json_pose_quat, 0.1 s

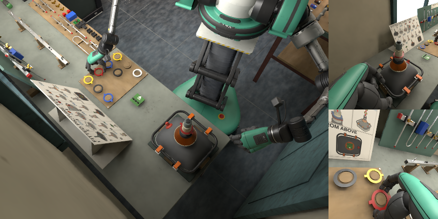R 365 -571 18, 10 7 -99, 53 -85 0, 47, tips 15 15 125, 24 77 126, 6 77 126, -10 40 66, -22 39 59. L 512 197 265, -30 -37 -88, -78 62 1, 21, tips 15 -21 125, 15 -72 125, 6 -43 74, -10 -40 66, -21 -39 60. Base. Camera 932 95 1152, -40 -19 -90, -42 91 0
{"right": {"position": [0.365, -0.571, 0.018], "rotation": [0.019, -0.959, -0.276, -0.060], "gripper": 0.047, "thumb": [0.015, 0.015, 0.125], "index": [0.024, 0.077, 0.126], "middle": [0.006, 0.077, 0.126], "ring": [-0.010, 0.040, 0.066], "little": [-0.022, 0.039, 0.059]}, "left": {"position": [0.512, 0.197, 0.265], "rotation": [0.224, 0.423, -0.872, 0.104], "gripper": 0.021, "thumb": [0.015, -0.021, 0.125], "index": [0.015, -0.072, 0.125], "middle": [0.006, -0.043, 0.074], "ring": [-0.010, -0.040, 0.066], "little": [-0.021, -0.039, 0.060]}, "base": [0.000, 0.000, 0.000]}

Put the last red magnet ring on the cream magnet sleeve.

{"right": {"position": [0.366, -0.570, 0.023], "thumb": [0.015, 0.015, 0.124], "middle": [0.006, 0.077, 0.125], "ring": [-0.010, 0.040, 0.065], "little": [-0.022, 0.039, 0.058]}, "left": {"position": [0.512, 0.198, 0.265], "little": [-0.021, -0.039, 0.059]}}
